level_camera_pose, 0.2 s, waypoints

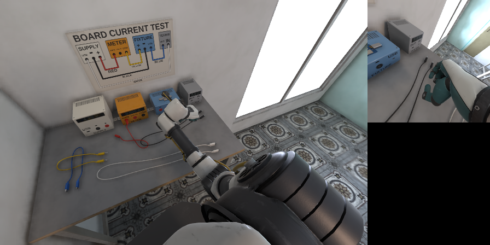R 11 610 560, -17 96 22, 77 0 63, 9, tips 17 30 106, 18 64 107, 7 43 74, -10 40 66, -21 39 59. Base. Head -40 49. Camera 685, 0 75 66, 100 0 0
R503652390483596522577500563009t500500500i500500500m500500500r500500500l500500500 B500500500 E500500

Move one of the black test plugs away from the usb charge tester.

R509654395481597514558499582009t500499501i500501501
